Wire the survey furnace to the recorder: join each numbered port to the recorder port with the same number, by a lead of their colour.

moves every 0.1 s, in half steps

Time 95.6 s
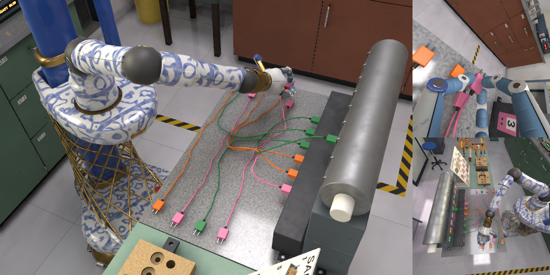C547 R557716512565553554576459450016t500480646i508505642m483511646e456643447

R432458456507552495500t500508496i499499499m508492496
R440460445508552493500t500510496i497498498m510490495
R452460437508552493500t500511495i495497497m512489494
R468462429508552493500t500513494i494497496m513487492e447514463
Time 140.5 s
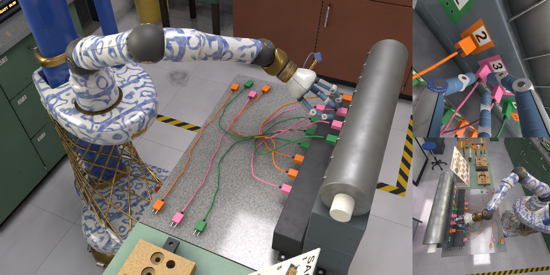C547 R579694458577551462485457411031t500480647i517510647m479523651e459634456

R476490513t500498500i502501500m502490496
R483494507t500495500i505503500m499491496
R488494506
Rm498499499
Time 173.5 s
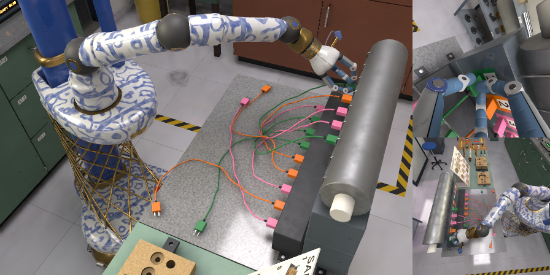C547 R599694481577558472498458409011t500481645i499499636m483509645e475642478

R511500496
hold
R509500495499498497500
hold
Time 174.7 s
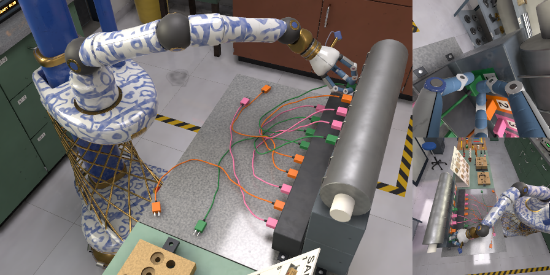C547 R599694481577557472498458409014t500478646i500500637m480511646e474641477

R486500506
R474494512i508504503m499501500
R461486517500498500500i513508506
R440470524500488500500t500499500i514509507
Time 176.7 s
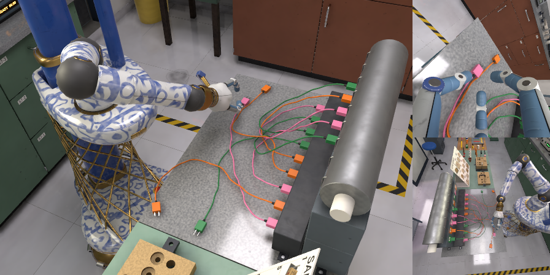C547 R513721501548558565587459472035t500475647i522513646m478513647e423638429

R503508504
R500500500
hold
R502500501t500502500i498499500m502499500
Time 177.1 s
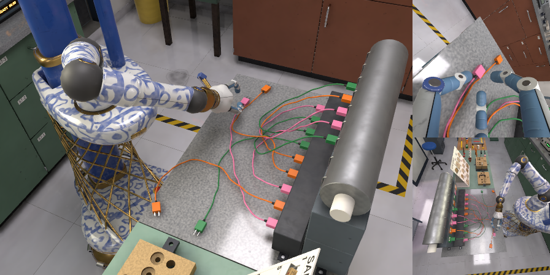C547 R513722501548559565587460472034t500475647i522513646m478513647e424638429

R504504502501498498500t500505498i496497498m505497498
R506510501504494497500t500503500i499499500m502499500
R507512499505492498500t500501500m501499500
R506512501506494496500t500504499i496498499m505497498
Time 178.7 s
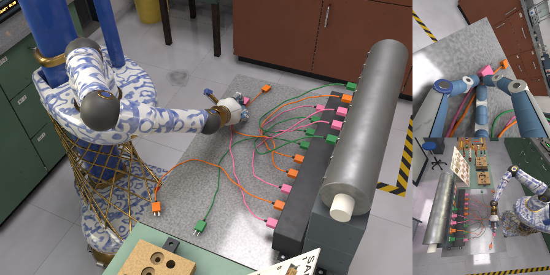C547 R518732504541549577588456480009t500487646i511506646m491506645e430659425

R502498501t500494501i505503501m492504502
R502498501t500495501m491504503
R501498503t500492501i504503501m488505503
R501498503i503502501
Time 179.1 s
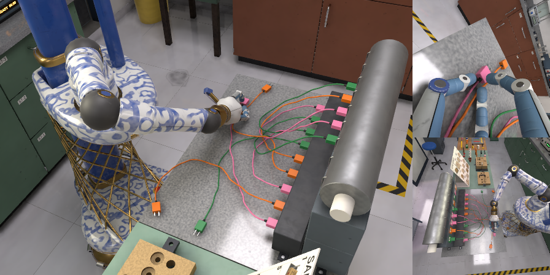C547 R518732504541549577588456480020t500481646i516509647m487509645e430658425

R502498501t500491500i505503500m486506502
R504498502i503501500
Rt500490501i505503500m484506502
R502498501t500492501m485505502
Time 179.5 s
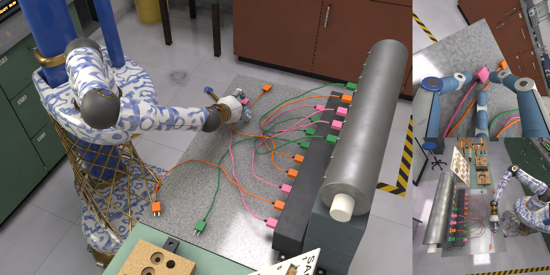C547 R518731504541549577588456480033t500474646i520512647m480513645e431658425

R502500501t500490501i505503500m483506502
R502500501t500491501i504502500m484505502
R502500501t500490500i505503499m483505501
R502500501t500490500i505503500m483505501
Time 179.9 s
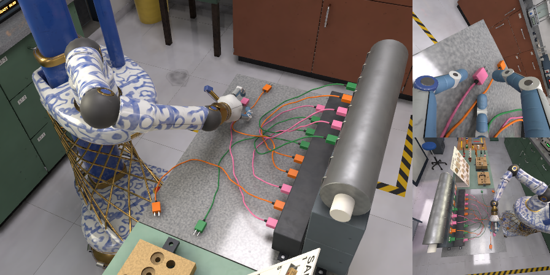C547 R519730505541549577588456480048t500466646i525515646m473518646e431657426

Rt500490500i505503500m482505501
R502502501t500490501i506503501m481505501
R504502502t500491501i504502500m482504501
R503500499m483503501
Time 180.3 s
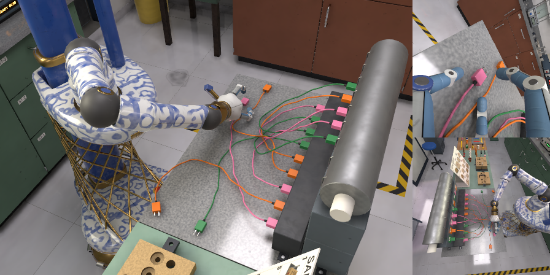C547 R519729505541549577588456481061t500460646i531518647m467521646e431656426

R501494498
R500488496t500498501i499499500m492500502
R497484492499500502500t500504500m501498501
R494482490496500503500t500510500i496498500m507496500
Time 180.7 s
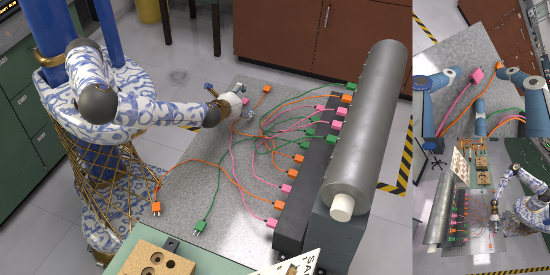C547 R518727504541550576588456481065t500458647i530517647m461521647e430654426

R490484489494500504500t500512500m511495500
R490486489491500505500t500511500i496498500m511495500
R491486487491500505500t500505500i496498500m506497500
R491486487493500505500t500505500i496498500m505498500
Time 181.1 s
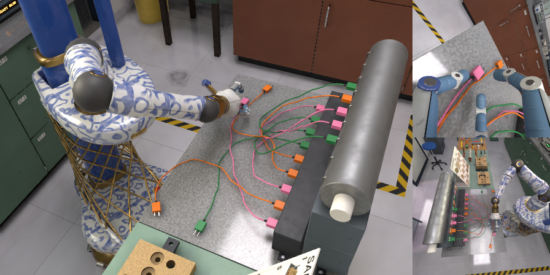C547 R516724501540555573589458483045t500470647i526515647m472516647e429646428

R489488486494500504500t500505500i496498500m505497500
R491490487494500504500i497498500m505497500
R495492493t500502499i497498499m504498499
R499496497497500501500t500507497i490494496m510495496
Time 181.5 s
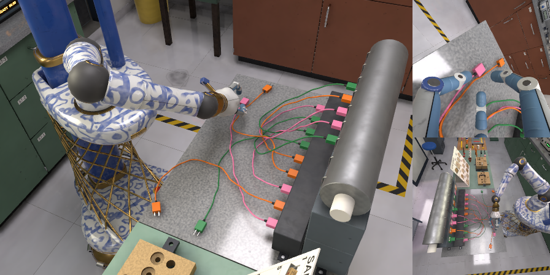C547 R515722499538559571590460485035t500475646i522513646m477513646e428640430

R500500500t500500501i499500500m501500500
Rt500499501i502501501
R501502503i503502502m497501502
R511510519503504499500
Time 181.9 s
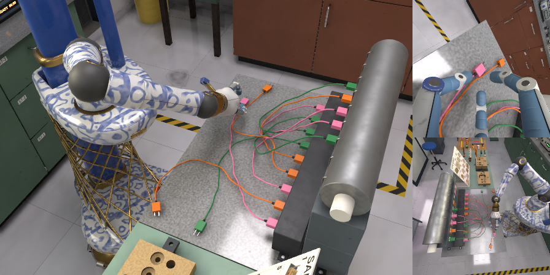C547 R515722500539559571590459484034t500475647i521512646m478512647e428640430

R521522535504508497500i501500500
R526530543504508497500t500504499i496497498m505497498
R525532541504508497500t500501500i499500500m501500500
R518530531503506499500t500503499i495497499m505497498
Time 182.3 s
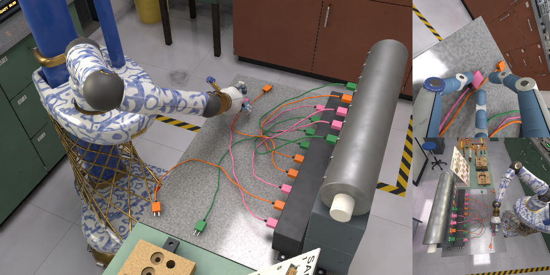C547 R520729508544556570588459478029t500477646i519511646m481511646e434647430

R511526519t500499501i501501501m499501501
R505516507
hold
R500502500m496501501
Rt500505500i496497500m502497501
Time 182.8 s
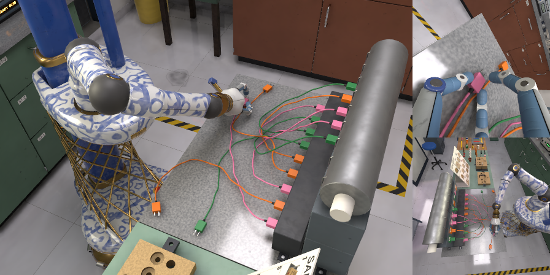C547 R521731510544556570588459478028t500477646i520512646m483512646e437650430

Ri492495500
Rt500501500i496498500m498500501
Rt500499500i496498500
Rt500505498i496498498m504495498
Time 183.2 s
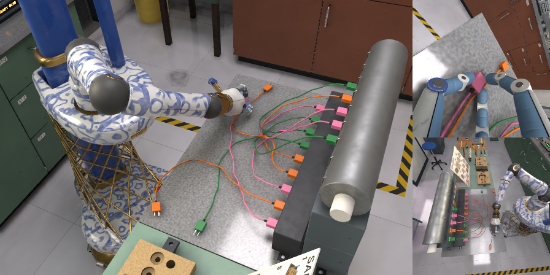C547 R521731510544556570588459478022t500479647i514508647m484512646e437650430

Rt500512495i488493493m513490493
Rt500518492i482490488m520486488
Rt500516493i487492492m517487490
Rt500510496i500500501m508489495
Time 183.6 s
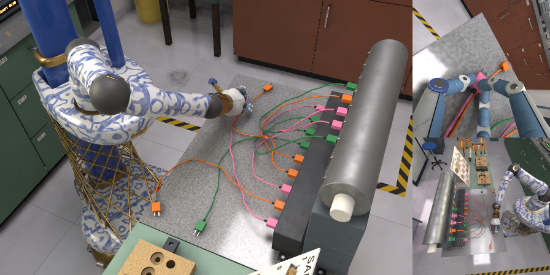C547 R521731510544556570588459478009t500482646i502501639m489513645e437651430

Rt500511495i500500501m509488494
Rt500512495i499499500m511487493
Ri497498498
hold
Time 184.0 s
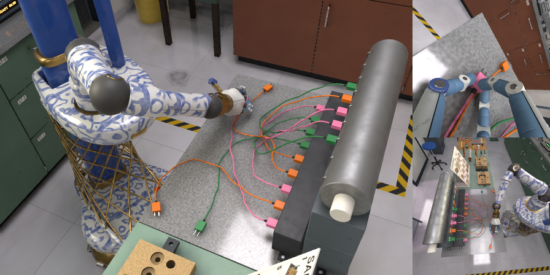C547 R521731510544556570588459478010t500482647i503501640m489513645e437651430

R498488499t500512494
R495468496500502500500
R492436489500510500500
R490404484500524500500
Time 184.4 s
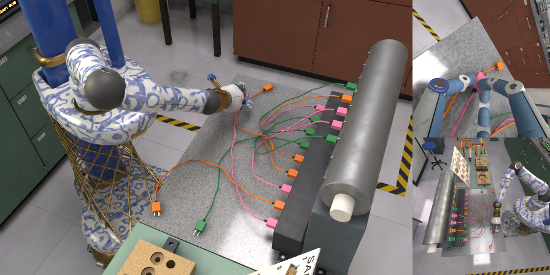C547 R521725509546556569588459475010t500482646i503501640m489513645e434645430

R492394465502536501500t500513494i496498497m511486492
R502406436502544501500t500514493i495498496m513486491
R516428406502546501500t500516492i493497495m515484489
R529454385503544499500t500517491i492496494m516484488
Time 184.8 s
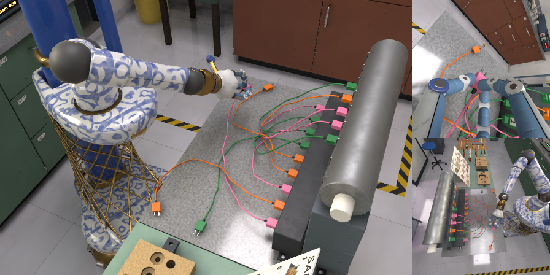C547 R522705495564556552577459450009t500482646i502501639m489513645e418627434

R535474377503540499500i493496495
R537482371502540501500
R535482372500540500500i494497496m516483488
R533482372500540500500
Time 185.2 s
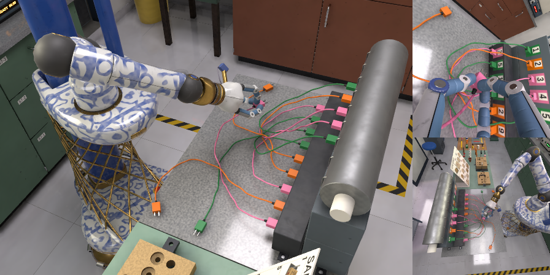C547 R529700468576556533559460430009t500482646i502501639m489513645e412624435

R529482370500542500500
R527482371500542500500
R522482371500544500500
R518482371502544501500
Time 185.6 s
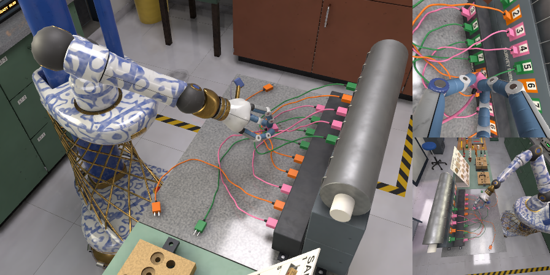C547 R535696440582556509536461415009t500482646i502501639m489513645e412621437

R515480372500546500500
R511480370500546500500
R512482373500546500500
R514486378499544502500
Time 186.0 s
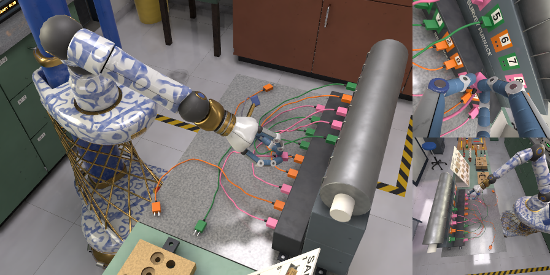C547 R537692412581556484507463407009t500482646i502501639m489513645e418617442

R524492399499538502500
R537506431500530500500
R542514458500522500500
R538512476499512502500
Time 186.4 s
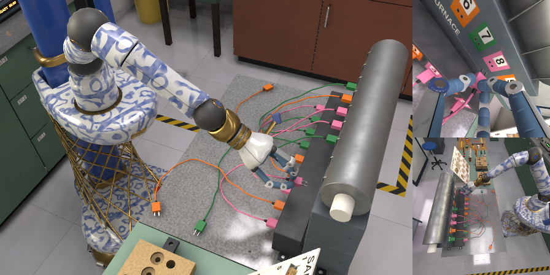C547 R543693395576556467487464408009t500482646i502501639m489513645e432618447

R525506490497506501500
R512504499
Ri494498497
hold
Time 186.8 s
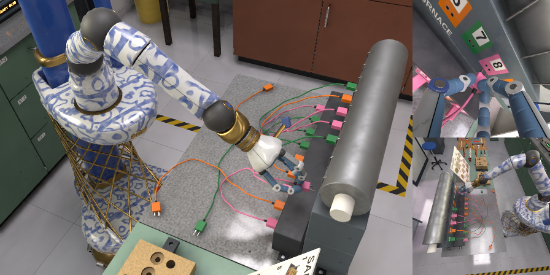C547 R547694393574556464484463409009t500482646i502501639m489513645e437619449

hold
R503502499504506495500
R503502499507512490500
R503502499509514486500
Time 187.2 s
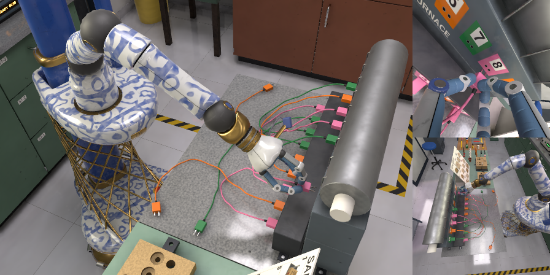C547 R547694393575555463479465408009t500482646i502501639m489513645e436620448

R504500500506512487500e478520467
R508500497503508493500
R512500494
R513500495
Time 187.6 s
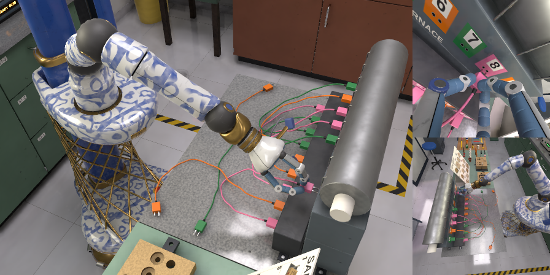C547 R549694393575552460472470409009t500482646i502501639m489513645e435623444

R512500494i495498497m517482487
R512500494
R512500493
R514500494
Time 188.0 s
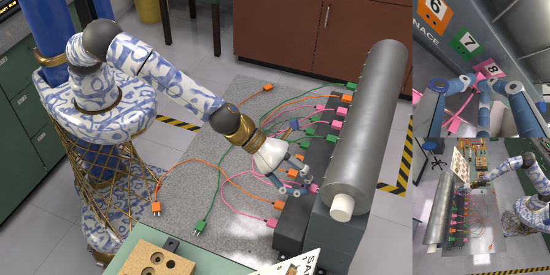C547 R551694391575552460472470409009t500482646i501501639m489513645e438624445

R514500494
R512500494
R514502494
R514502494
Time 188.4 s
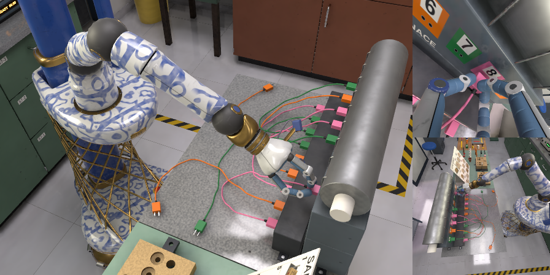C547 R553694391575552460472470409008t500482646i501501638m489513645e440624447

R512502494
R514502494i497499499
hold
R514502494i495497498m517484488
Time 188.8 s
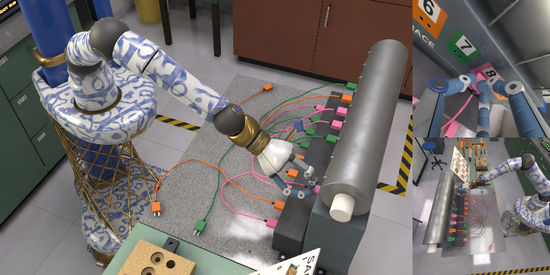C547 R553694390575552460472470409008t500482646i501501638m488513645e441624447

hold
hold
R506502496t500508497i498499499m509491495
R503504499t500501500i501500500m501500500
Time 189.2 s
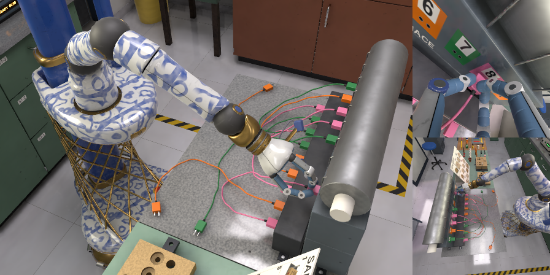C547 R553694390575552460472470409008t500482646i500500638m488513645e441624447

R502504501t500499500i501501500m499500500
R502502501t500499499i502501500m499500500
Rt500498500i503502501m498500500
Rt500497500i503502501m497500500
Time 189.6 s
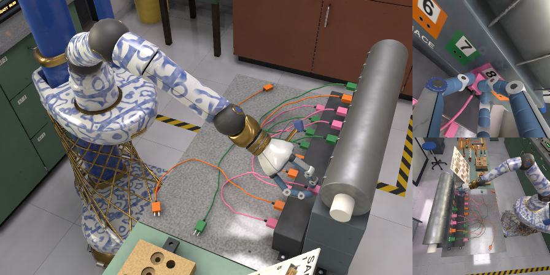C547 R553694390575552460472470409012t500480646i502501638m487515646e440624446

R497500501t500494500i512507504m493500500
R494500504t500495500i514508506m492500500
R480494508i514508506m493498501
R464486516500502500500i510505505m496498501
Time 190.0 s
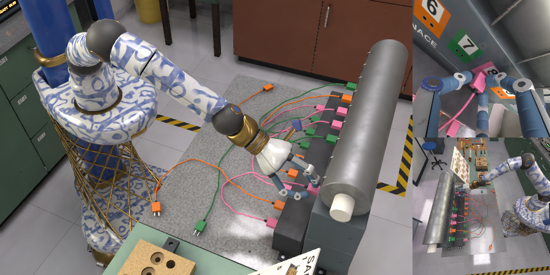C547 R552694391575552459472470409030t500474646i515509644m479515646e438624445

R440470529498512499500i506503503
R418466536498524499500i504502501m500499500
R396494541493536497500
R383528539486544491500
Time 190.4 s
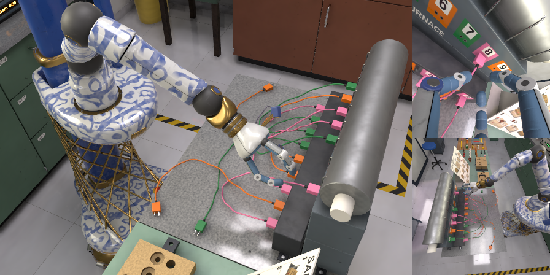C547 R535690398569550447458468415035t500474646i521512646m478513647e426614448

R382544534485550490500
R392548530488552492500
R409546523495556497500
R428542516501558503500e548522501
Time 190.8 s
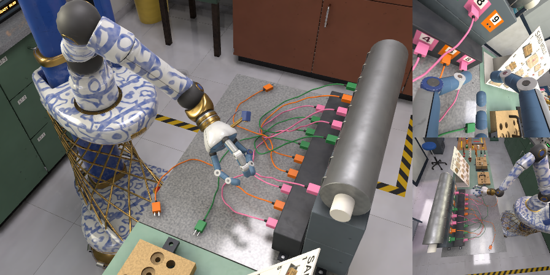C547 R512699404548541422429466439035t500474646i522512646m478513647e427614449

R445538509508560506500
R455534505512558508500
R465530503514558509500
R472530502515556510500
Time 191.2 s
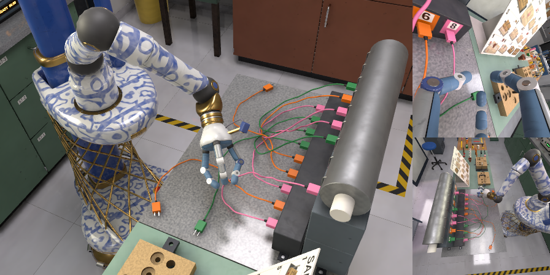C547 R501706405512548413411466469035t500474646i522512646m478513647e436619448

R476532499517556510500
R476534495517554510500e542552487
R477538493514550509500e537556482
R478544490510540507500
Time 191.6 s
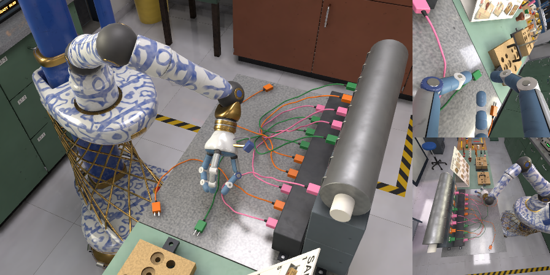C547 R495713404476557422408461500035t500474646i522512646m478513647e445629446

R485546486505528504500
R490542484502516501500
R496524489500506500500
R498508495
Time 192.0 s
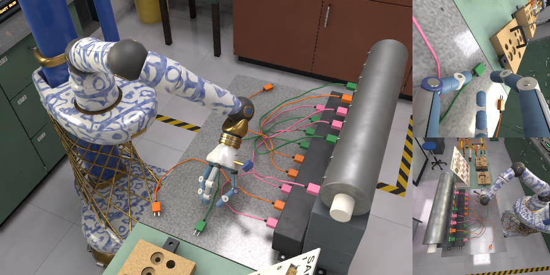C547 R492722402464559428409460512035t500474646i522512646m478513647e449637444

hold
hold
R488510483494500504500
R477524465488502506500
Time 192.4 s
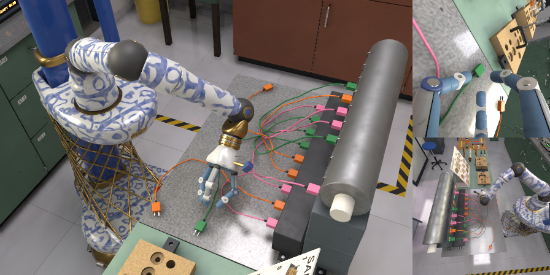C547 R491722400463557427410459513035t500474646i522512646m478513647e449638444

R472532458486502506500
R474532461486502506500
R483530472
R491528482
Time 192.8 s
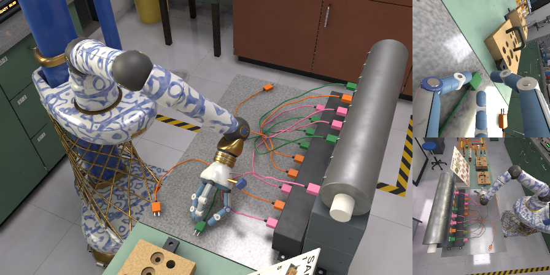C547 R486729392460549423412456518035t500474646i522512646m478513647e451644442

R495516491
hold
R499502502500500500500i499500500m501499500
Rt500503500i494497498m506496498
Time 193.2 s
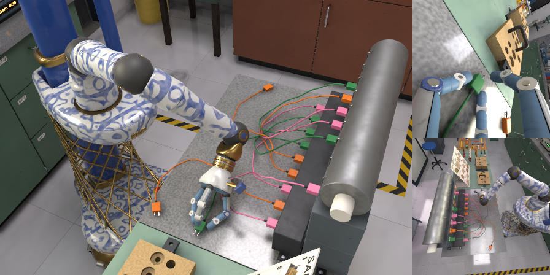C547 R485731391460549422412457518034t500475646i521512646m479513646e451645441

Rt500509497i486492494m513491494
R500502500t500515494i480488489m520488489
Rt500512495i486492493m514491492
Rt500507498i499499500m504493498
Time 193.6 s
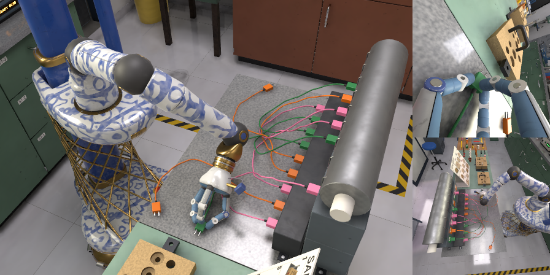C547 R485731391460549422412456518011t500480645i504502638m489512643e451645441

Rt500504499i507504505m497492500
Rt500506498i504503504m500490499
Rt500505498i503502502m500492499
Rt500507498i500500501m504492498
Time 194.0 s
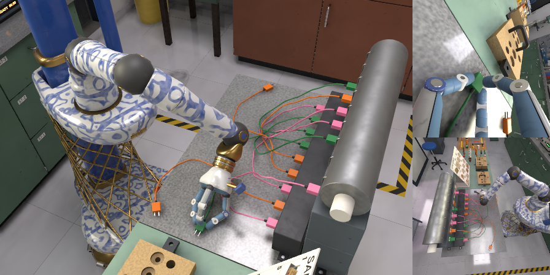C547 R485731391460549422412456518018t500479645i509506642m484510645e451645441

R499496502
R502476505500498500500t500506498i499499500m506493497
R505450509500494500500e486464506
R506414514500482500500e465430512
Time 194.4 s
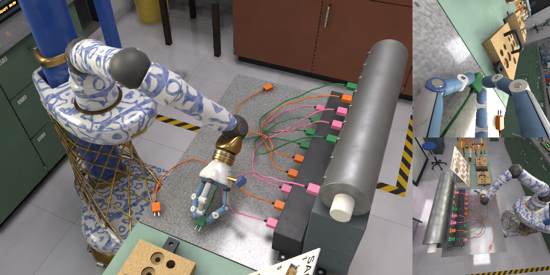C547 R486724393463549421411456515017t500480646i509505643m484510646e449641442

R511392519499468497500e448402521
R533394523499454497500t500507497i499500499m507491495e446402529
R559416520501446498500t500506497i500500499m505492496
R585444517502444496500t500506498
